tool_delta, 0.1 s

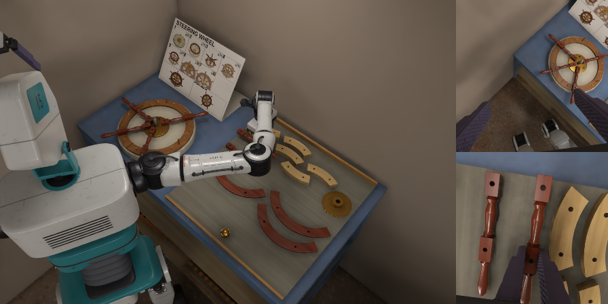R 136 1259 992, 0 100 0, 67 0 74, 19. L -626 781 882, 12 93 35, 97 -19 16, 128. Base. Camera 1311, 0 80 60, 100 0 0

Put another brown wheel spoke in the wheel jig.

R520497460500500489481 L500500500 B500500500
